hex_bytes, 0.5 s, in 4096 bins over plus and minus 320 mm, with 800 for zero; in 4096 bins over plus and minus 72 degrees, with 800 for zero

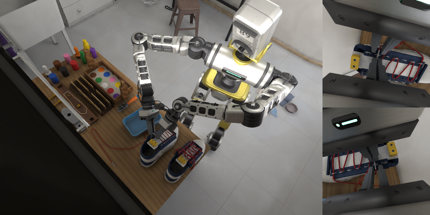R 1 934 381, 14 62 -77, -52 -61 -59, 13. L 33 930 358, -45 80 -41, 53 60 60, 3. Base. Camera 1859, 5 87 49, 100 -5 0

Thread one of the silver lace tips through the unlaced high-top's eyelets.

81B7FF7C1800800800E157B88007FE800800800FFA800800800
